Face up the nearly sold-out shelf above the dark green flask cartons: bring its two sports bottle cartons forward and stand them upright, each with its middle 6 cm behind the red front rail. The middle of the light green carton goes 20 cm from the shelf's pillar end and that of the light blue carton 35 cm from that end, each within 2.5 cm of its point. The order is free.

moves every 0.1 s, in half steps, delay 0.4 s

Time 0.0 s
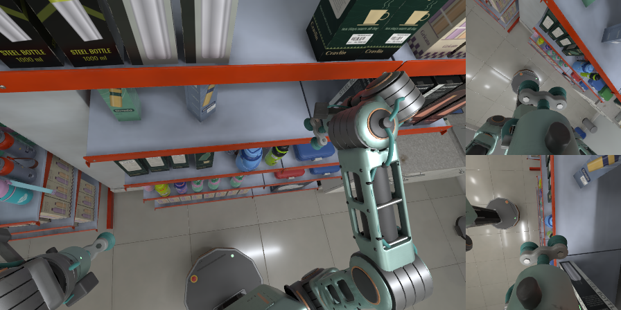C569 R562620309475596510467482593040e581604235 L453620245503596529579480558040e458605167

hold
R489504500503498491500
R473512503507498475500
R457520506512496468500
R448524509516494468500
R446532514525494473500
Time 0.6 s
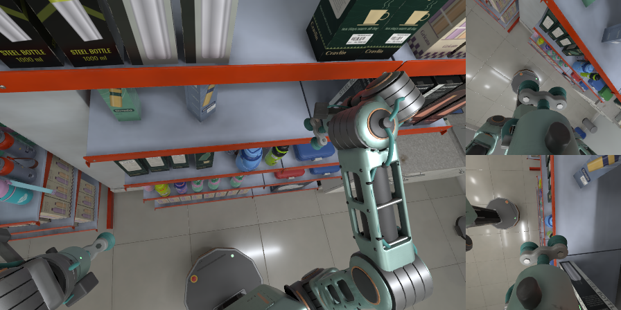C569 R562620309476597510467482593040e581604235 L453620245503596529579480558040e458605167

R448540519530492481500e530494505
R456540522532490493500e584486516
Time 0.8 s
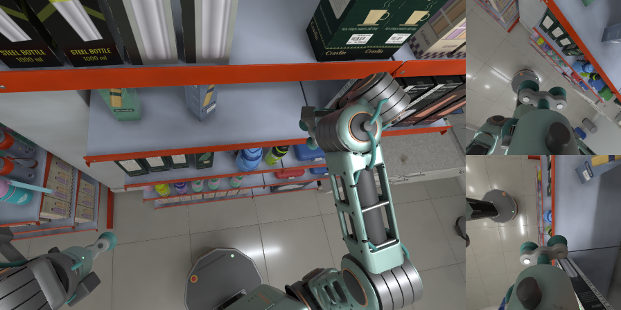C569 R559622310487598513464483592040e576604234 L454620245503596529579480558040e458605167

R461536524535488504500
R463530525536486513500
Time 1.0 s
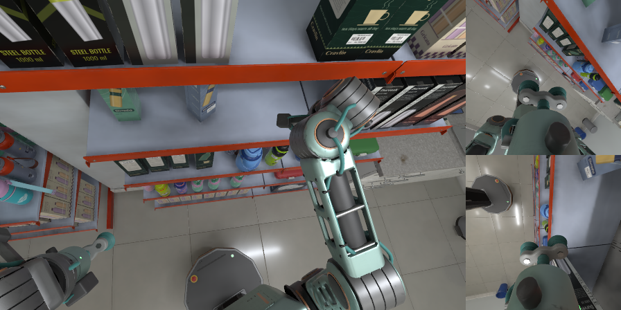C569 R553625311498598520459481589040e570605233 L453620245503596529579480558040e458605167

R463528525534486519500
R461528524533488521500
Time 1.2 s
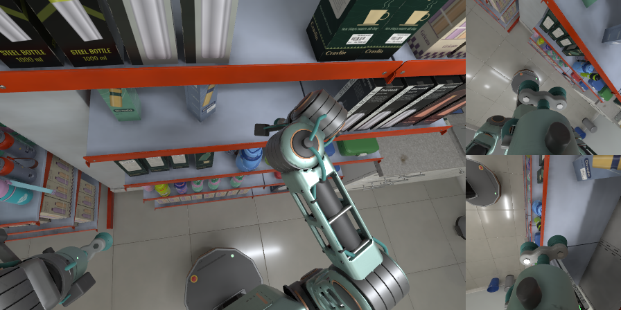C569 R547630313503595531455474585040e572605233 L452621245503596529579480558040e458605167

R461530524530486522500e583526552
R468530524527486525500e580538568
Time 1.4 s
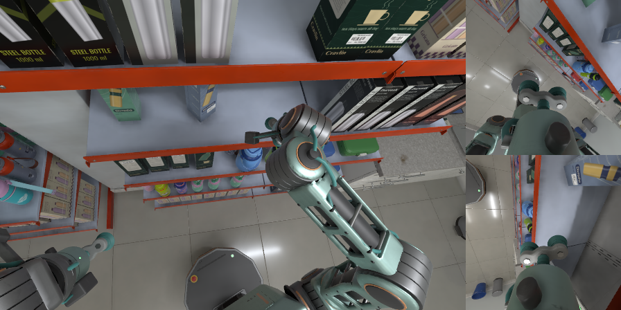C569 R543634316499590543452462579040e583604236 L453620245503596529579480558040e458605168

R475528527526486527500e571546573
R477526528526486527500e563552572
